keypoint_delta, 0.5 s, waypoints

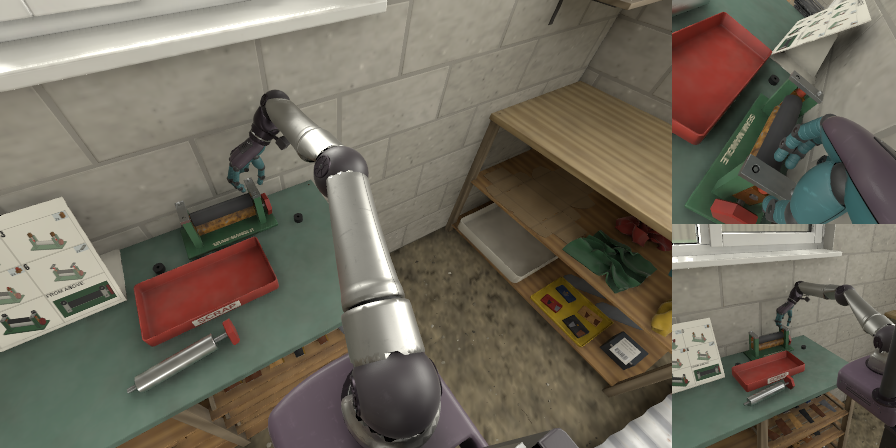R -246 649 675, -1 100 -1, -88 -2 -48, 37, tips 15 21 124, 24 73 125, 6 73 125, -10 40 66, -22 39 59. Base. Camera 803, 0 78 63, 100 0 0

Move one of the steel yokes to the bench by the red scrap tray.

R500508500488500494512500507t500512500i500488500m500488500r500500500l501500501 B500500500
